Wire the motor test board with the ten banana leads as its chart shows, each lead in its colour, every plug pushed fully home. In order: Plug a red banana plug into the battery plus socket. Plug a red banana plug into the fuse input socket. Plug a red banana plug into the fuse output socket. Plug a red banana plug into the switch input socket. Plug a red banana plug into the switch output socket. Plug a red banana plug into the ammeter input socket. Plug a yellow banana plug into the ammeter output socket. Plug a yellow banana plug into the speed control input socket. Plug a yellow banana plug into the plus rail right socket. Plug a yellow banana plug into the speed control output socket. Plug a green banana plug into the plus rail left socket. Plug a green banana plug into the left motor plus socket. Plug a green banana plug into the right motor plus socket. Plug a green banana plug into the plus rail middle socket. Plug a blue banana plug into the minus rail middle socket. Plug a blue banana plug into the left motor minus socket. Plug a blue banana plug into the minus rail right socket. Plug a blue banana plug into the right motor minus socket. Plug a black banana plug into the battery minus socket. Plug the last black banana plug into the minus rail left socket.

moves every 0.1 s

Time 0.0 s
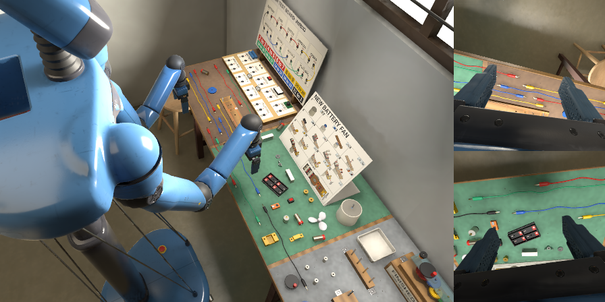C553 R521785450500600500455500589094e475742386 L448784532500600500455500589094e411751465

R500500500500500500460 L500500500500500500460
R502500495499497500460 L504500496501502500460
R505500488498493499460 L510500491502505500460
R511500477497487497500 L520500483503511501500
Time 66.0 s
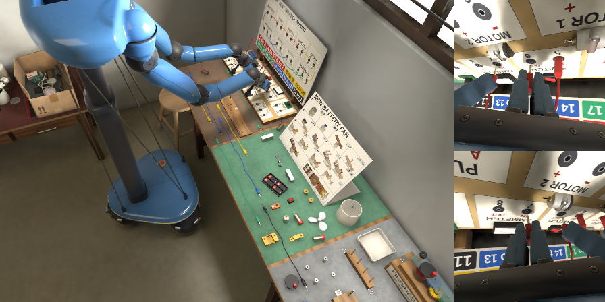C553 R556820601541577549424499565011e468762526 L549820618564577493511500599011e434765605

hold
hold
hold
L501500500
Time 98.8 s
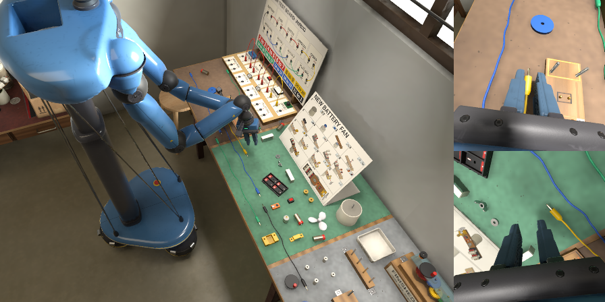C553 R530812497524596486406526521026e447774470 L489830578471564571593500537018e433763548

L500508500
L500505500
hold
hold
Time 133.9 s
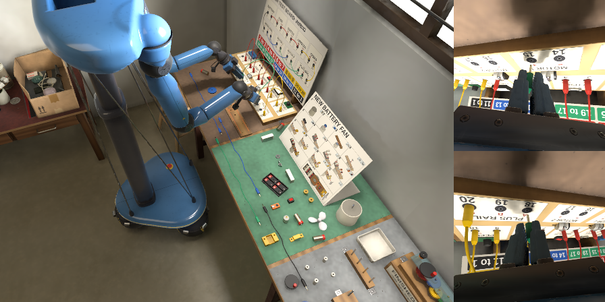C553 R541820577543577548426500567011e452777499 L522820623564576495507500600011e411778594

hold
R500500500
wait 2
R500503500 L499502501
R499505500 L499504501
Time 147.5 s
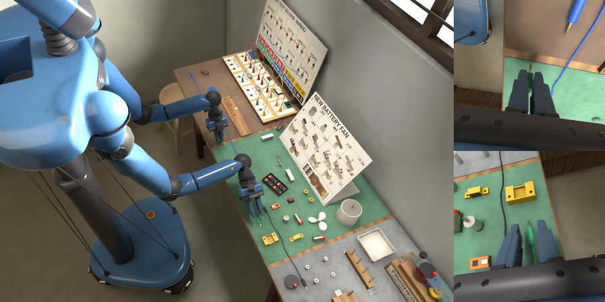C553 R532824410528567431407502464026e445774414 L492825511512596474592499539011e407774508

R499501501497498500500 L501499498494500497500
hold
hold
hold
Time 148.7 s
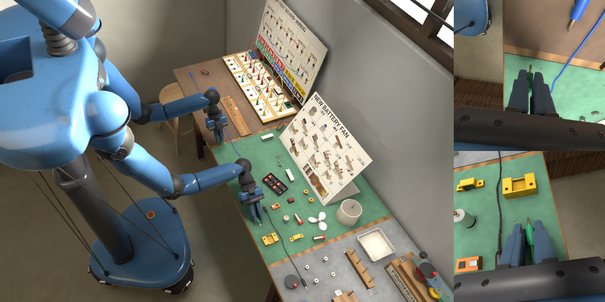C553 R533832409529565429407500462018e448773415 L492825510515593466592499539011e406774508

R500504500
R500501500
hold
R500500500500500500483
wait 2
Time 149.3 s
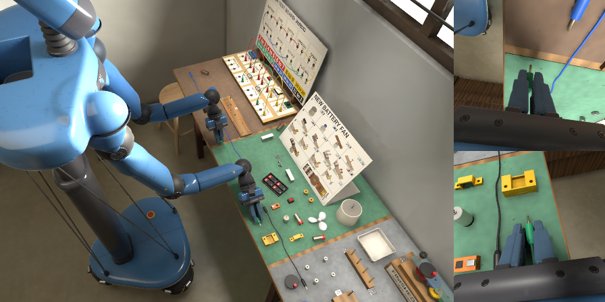C553 R533833409529565429407500462018e448773415 L492825510515593466592499539011e406774508

hold
hold
hold
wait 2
R499498500
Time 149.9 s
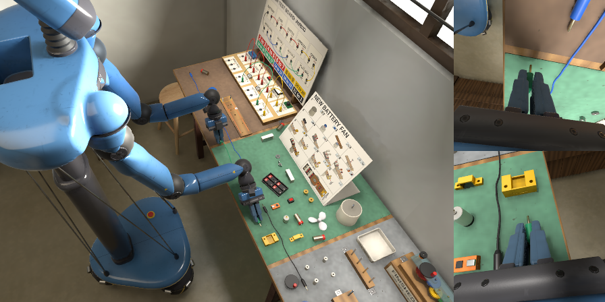C553 R533833409529565429407500462011e448773415 L492825510515593466592499539011e406774508

R499495501
R499491503502501499500 L500499499
R499489504505503499500 L499497499
R498487506510506498500 L499494500
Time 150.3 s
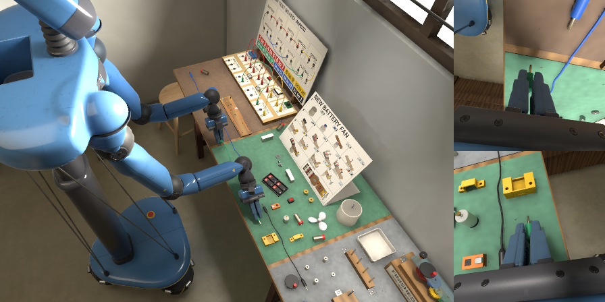C553 R533829411527568432406503465011e447773415 L492824510515593466592499539011e406774508

R498485509515510496500 L500491500
R497485511520513495500 L500489500
R497486511523514495500 L500487500
R497486510524514494500 L500487500499498500500
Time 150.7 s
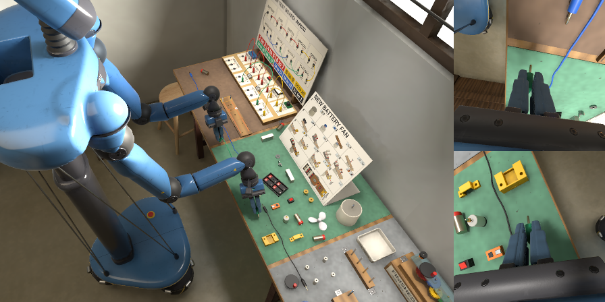C553 R532822416522585452402518487011e446774412 L492819510515593466592499539011e407774508

R497485509523515494500 L500486499499495499500
R498483507523515495500 L500485498498490498500
R499481505524514495500 L500484498498484496500
R498480502524514494500 L500484498497477495500
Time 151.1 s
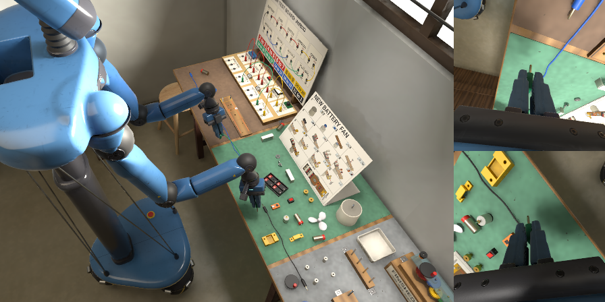C553 R531815419522595480405526517011e443775408 L492813510526591467583497556011e403775508

R499480500523514494500 L500484497496474494500
R499480499523514495500 L500483496496473494500
R499481500523514495500 L501483497496473494500
R497482505521513495500 L501484499496475494500
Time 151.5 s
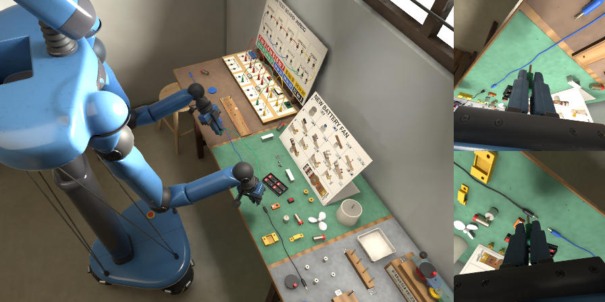C553 R530806419529595508414522546011e439776404 L492805508545586477553495585011e393778504

R495484512519512495500 L500486503497477494500
R493487525515509496500 L500489509498482495500
R490490538511507497500 L500491514498487497500
R488492547509505498500 L501492519498490498500
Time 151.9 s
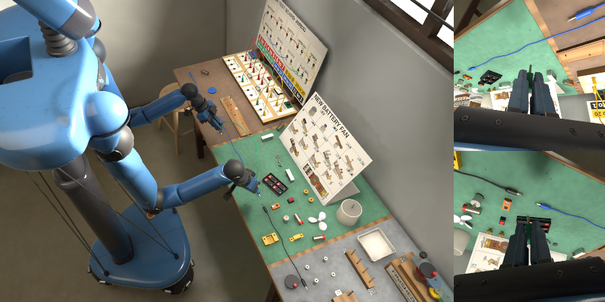C553 R527801431537590523422516561011e433778403 L493800513555582486530496595011e387778502

R487493552508504498500 L501494521499492498500
R486494553507503498500 L500494522499492498500
R486494553507503498500 L500494521499492498500
R486493553507504499500 L500493521499492498500
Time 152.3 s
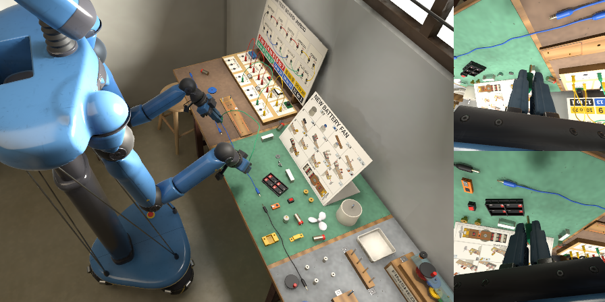C553 R521798455541586530427511567011e430778405 L493798522559580492518497598011e387778503

R486493553507504499500 L500493521500492498500
R486494553507503498500 L500494521500493498500
R487494553507503498500 L500494522499493498500
R487493553507504498500 L500493521499492498500
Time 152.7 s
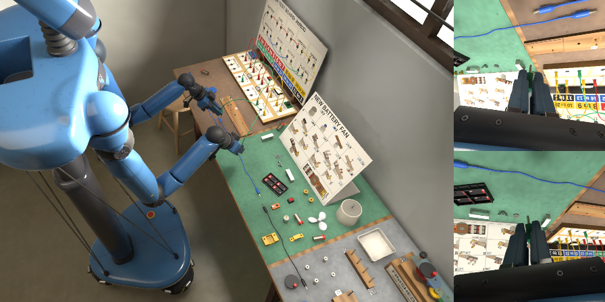C553 R515795478545582536431506572011e431778410 L493795532562578498506498600011e387778504

R486493553507504499500 L500493521499492499500
R486493550506503499500 L500494520499492499500
R488494546506503498500 L500495518499493498500
R491496535505502499500 L500496514499495498500
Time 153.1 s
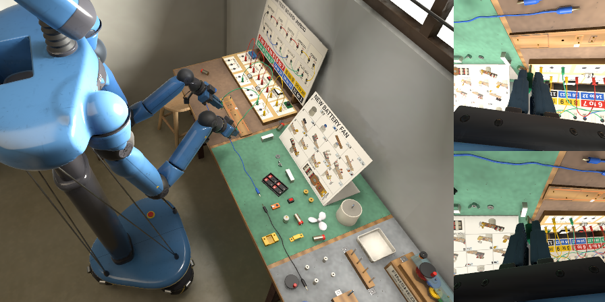C553 R509793500548578540435501576011e434776417 L493793540564577503495500600011e389778505

R494497522503501499500 L500497509500497499500
R497497510 L500498504
R499499503 L500499501500499500500
hold
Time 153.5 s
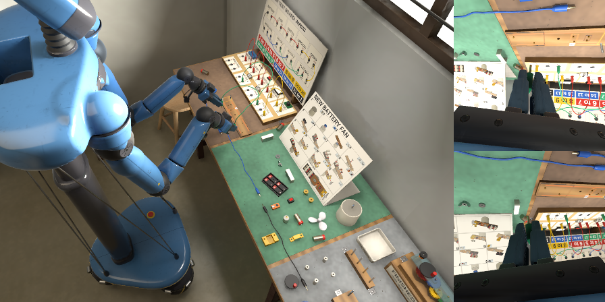C553 R508792504549577541436500577011e434775420 L493792542564577505493500600011e389778506

R500500499
hold
hold
B502503500
B507512500
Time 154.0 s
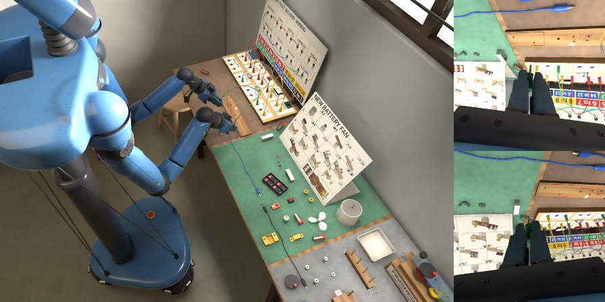C553 R508792504549576542436500576011e434775420 L493792542564577505493500600011e389778506

B514525500
B520537500
B524546499
B527550499
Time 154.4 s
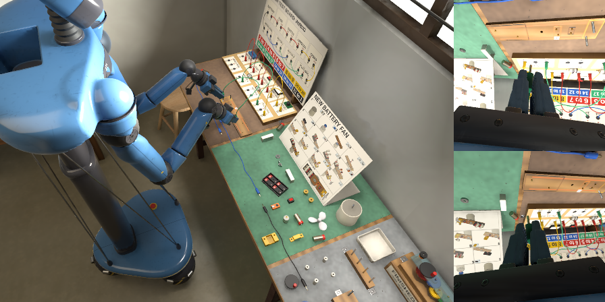C553 R510792517549576542436499576011e436776437 L495792555564577505493499600011e391778523

B527550500
B525547500
B521540499
B517530499
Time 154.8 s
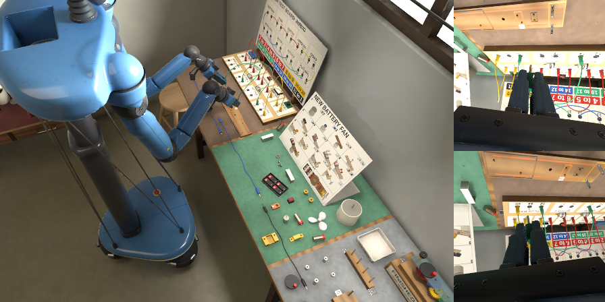C553 R513792544549577541436500577011e439775460 L498793583564577504493500600011e394778546

B510517500
hold
hold
R499498495501500500500
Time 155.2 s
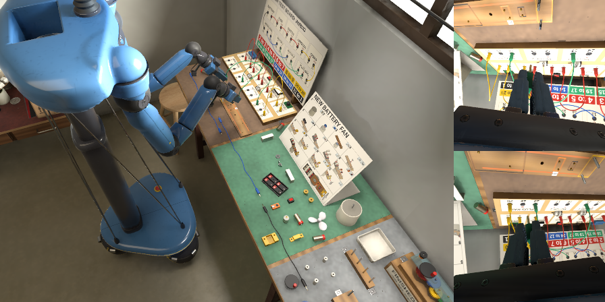C553 R514792549549577541436500577011e439775465 L499792587564577504493500600011e395778551

hold
hold
hold
hold
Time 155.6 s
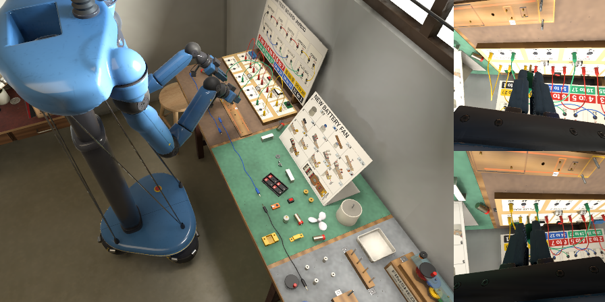C553 R513792549549577541436500577011e439776465 L498792587564577505493500600011e395778551

hold
hold
hold
hold
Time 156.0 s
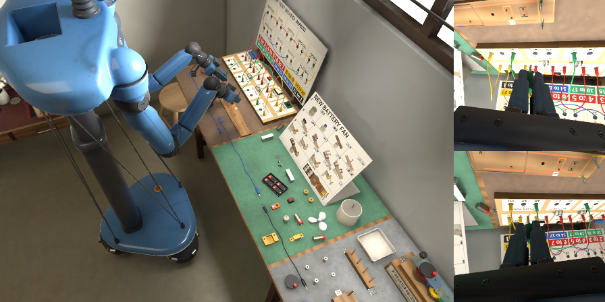C553 R513792548549577542436500577011e439775465 L498792587564577505493500600011e395778551

hold
R505504504 L505504502
R511509506 L512509503
R520516510 L522515505
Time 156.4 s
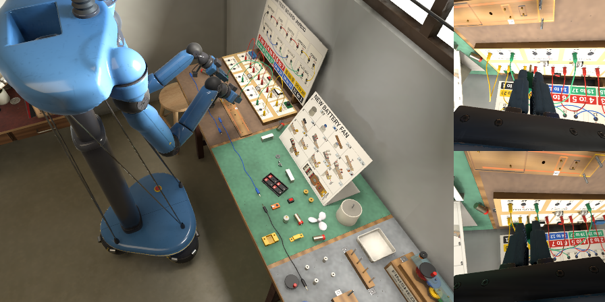C553 R516794550549577541436500577011e441775466 L501794588564577505493500600011e396778552

R526521514 L529521507
R531525517 L534525509
R532526519 L535526510
R532526519 L536526510
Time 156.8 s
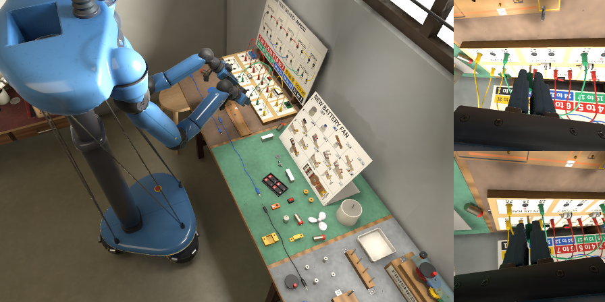C553 R529805557549577541436500577011e448771473 L515805591564577504493500600011e406776556

R531525517 L534525509
R527523515 L530523507
R522521513 L525520505
R516517510 L519517503
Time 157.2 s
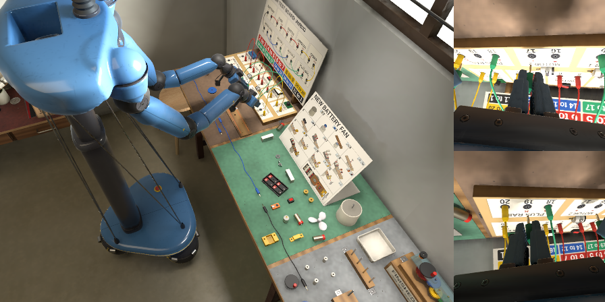C553 R541815564549577541436500577011e458765481 L529815594564577504493500600011e418771560

R510513508 L513514501
R506509505 L507509500
R503505503 L504505500
R501502501
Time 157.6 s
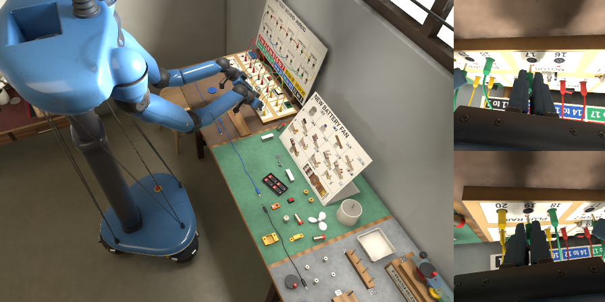C553 R544820567549577541436500577011e461762485 L533820595564577505493500600011e422770561

hold
R500500500
hold
L500500500
R499502500 L500502501
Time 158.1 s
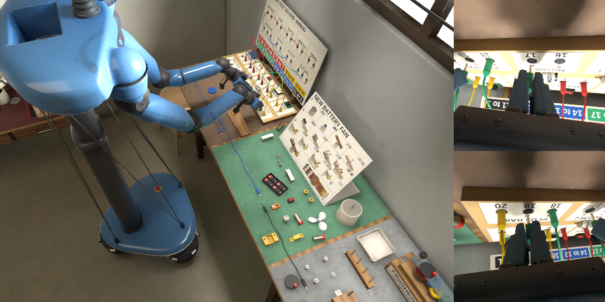C553 R544820567549577541436500577011e462761485 L533820595564577505493500600011e422769561

R499505501 L500505501
R499506501 L499506501
R500506500 L499506500
R500507499 L500506500
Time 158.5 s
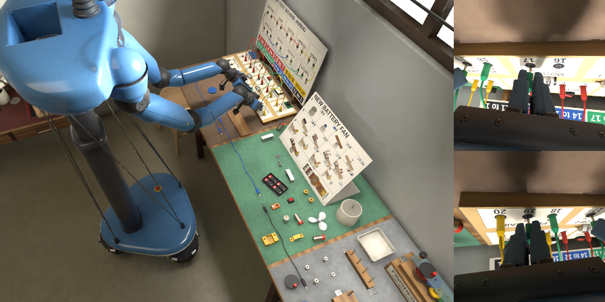C553 R544823567549577541436500577011e462761486 L533822595564576505493500600011e422769562

R500507499 L500507500
L499506500
hold
hold
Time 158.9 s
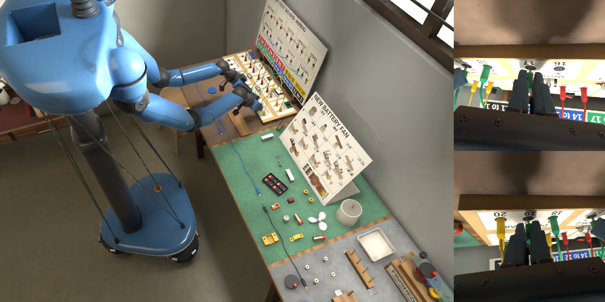C553 R544824567550576542436500577011e462761486 L533823595565576505493500600011e422769562

hold
R499504499
R499504499 L499502500
R499507499499500501500 L499506500500500502500
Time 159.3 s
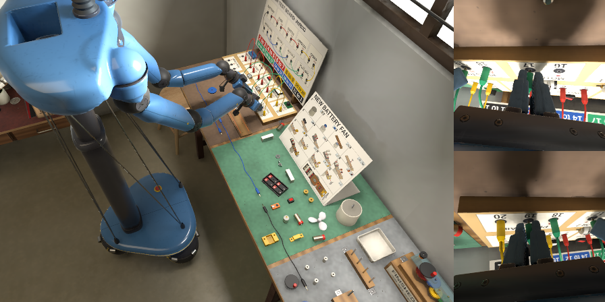C553 R544824567550576542436500577011e462761486 L533824595565576505493500600011e422769562

R498511499498500502500 L498511500
R498515498 L497515500500500503500
R498517498498500503500 L497517500
R498517498 L497517500
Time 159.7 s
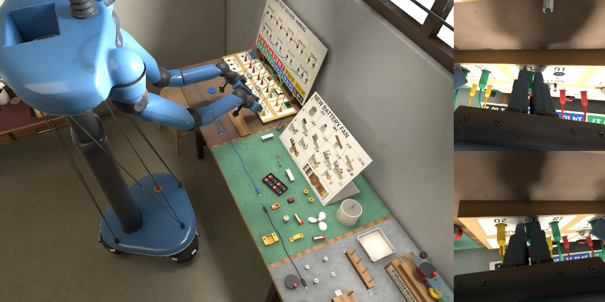C553 R544826567550576542436500577011e463759487 L533826595565576505493499600011e423769562

R498513498497500503500
hold
hold
R499507499498500502500 L499507500499501503500
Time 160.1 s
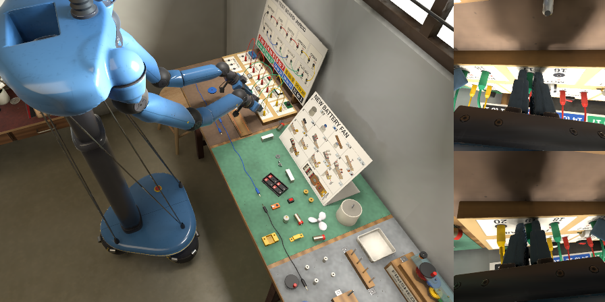C553 R544826567550576542436500577011e463759487 L533826595565576505493499600011e423769562

R500502500499500501511 L500502500499501502511
R500501500 L500501500500500501500
hold
hold
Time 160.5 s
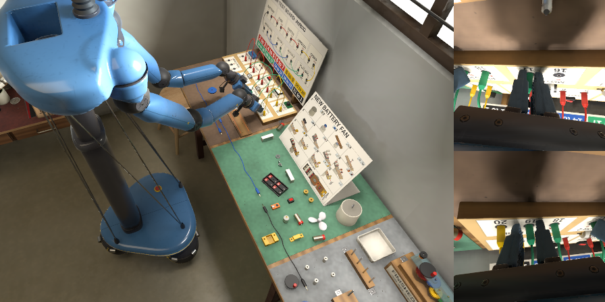C553 R544827567549577541436500577022e463760486 L533826595564576505493500600018e422769562

hold
L501499500
R500499500 L500498500
R497495498 L496495500
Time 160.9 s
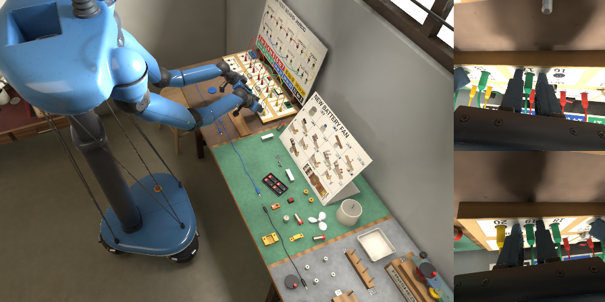C553 R544827567549577541436500577022e463760486 L533826595564577505493500600022e422769562

R493491495 L491491500
R486485489 L483485499
R480480482500500500504 L475480497500500500504
R478481471498499500500 L468482495501501502500
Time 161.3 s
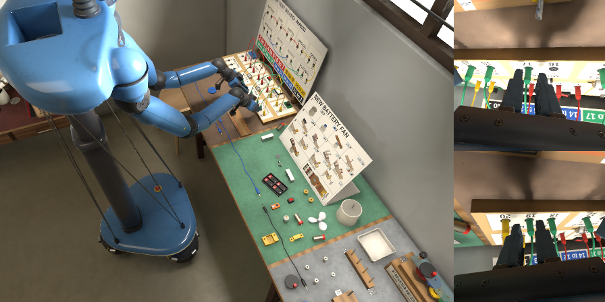C553 R540822564549577541436500577022e456766480 L528821595564577505493499600022e415772559

R480486461495497501500 L466486494502503504500
R487491451492495502500 L471491492504506507500
R495495444489493503500 L477495490506507510500
R501498440487492503500 L482498489507508512500
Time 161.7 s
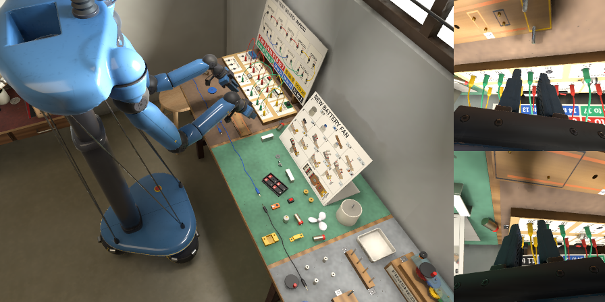C553 R532815545545581537432505573026e448773467 L514815592558581505500494600026e407775556

R503498439486491504500 L483498488508509513500
R503498438485491504500 L483497488508509513500
R503497438485492503500 L483497488507509512500
R502497438485492504500 L483497488507509512500
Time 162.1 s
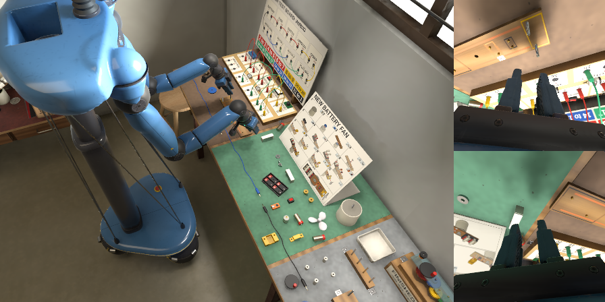C553 R533814519537590525422515561026e446775459 L507814587543590508514484598026e407775554

R502497437485491504500 L483497488507509513500
R503497437485491504500 L483497488508509513500
R503498438485492504500 L484497489508509512500
R503497438485492503500 L484497489507509513500
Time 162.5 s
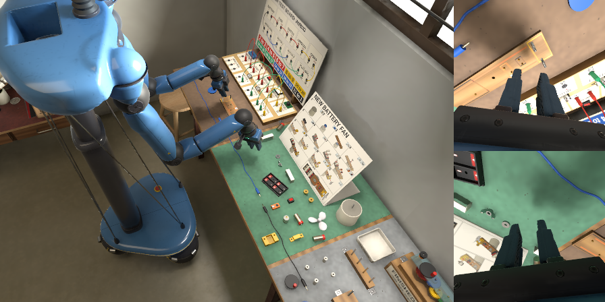C553 R534813489529596507413523544026e446776455 L498813581526595515533476591026e408776552

R503497438485491503500 L484497488507508513500
R503497441486491504500 L484496489507508512500
R502497445487493504500 L485497490507508511500
R502497458489495502500 L489498492505506508500
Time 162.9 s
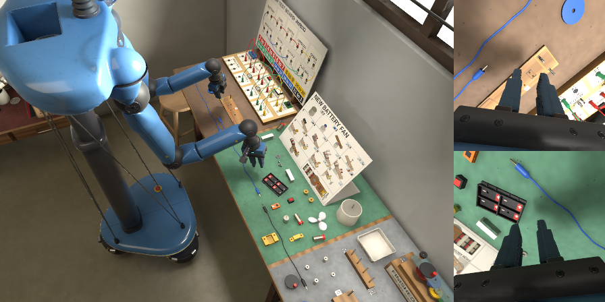C553 R535812466524597493408525529026e446776451 L492811577512597522547474584026e409775550

R502498472493496501500 L493499495503504505500
R501499486496498501500 L496499498
L499500499500500501500
L500500500
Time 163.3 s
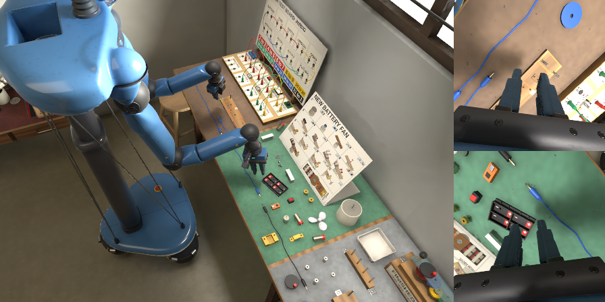C553 R536811456523596486406526522026e446776450 L489811575507596526553474581026e409775549

hold
R501500499 L500500500501500501500
R501500497 L500502497502502503500
R503501494 L500504493504505506500
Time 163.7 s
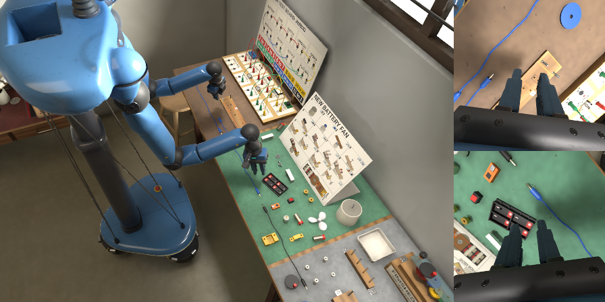C553 R536811456523596486406526522026e447776450 L489811575506596527554474580026e409775549

R505501489 L501508487508508511500
R506501484 L501511483511511516500
R508502482 L501512480512513519500
R508502481 L502513479513513520500
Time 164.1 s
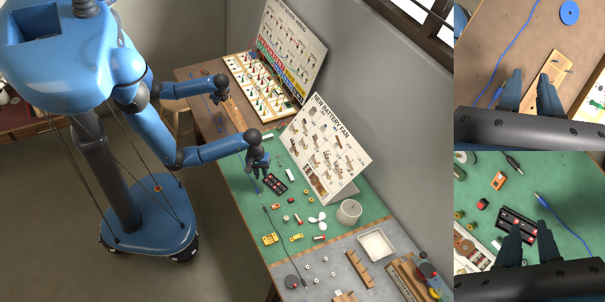C553 R538812450523596486406526522026e448776449 L489815569492592539569476569026e416773545

R507501482 L502513478513514520500
R507501485 L502513478512514520500
R505500489 L501513480512513519500
R503500493 L501512481511512517500
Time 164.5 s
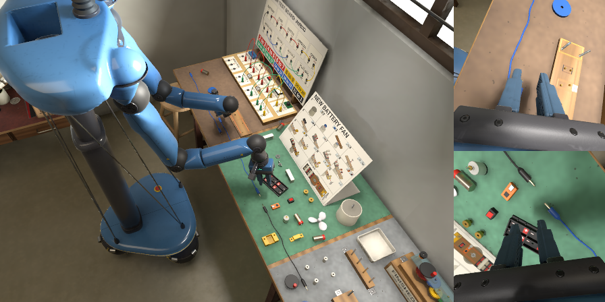C553 R542812443523596486406526522026e451775447 L490822558475574562588491546026e427768537

L501508485508509513500
L501505490506506508500
L500503496503503504500
hold
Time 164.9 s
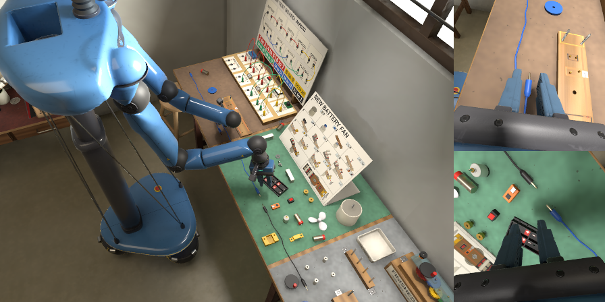C553 R542812442523596486406526522026e451775447 L491825554472563572593500537026e434763532

L500500500
hold
L500500500499500500492
L501504500
